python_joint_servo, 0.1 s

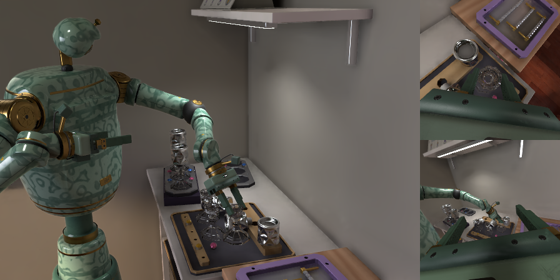R joints 9 55 16 124 -76 67 -66, 394 -239 459, 39 92 -8, 92 -38 12, 110. L joints 73 25 -91 84 59 -63 -108, 598 75 153, 58 -19 -79, -31 -95 1, 47. Torso joints 449. Base. Camera 1094 -1108 784, -42 86 -30, 90 43 -3
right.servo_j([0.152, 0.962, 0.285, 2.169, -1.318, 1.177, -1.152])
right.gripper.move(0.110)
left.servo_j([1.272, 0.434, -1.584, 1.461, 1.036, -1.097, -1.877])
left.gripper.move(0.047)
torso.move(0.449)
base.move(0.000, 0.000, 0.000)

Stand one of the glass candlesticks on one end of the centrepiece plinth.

right.servo_j([0.151, 0.962, 0.286, 2.170, -1.319, 1.177, -1.152])
left.servo_j([1.361, 0.482, -1.554, 1.564, 1.154, -1.220, -1.836])
left.gripper.move(0.037)
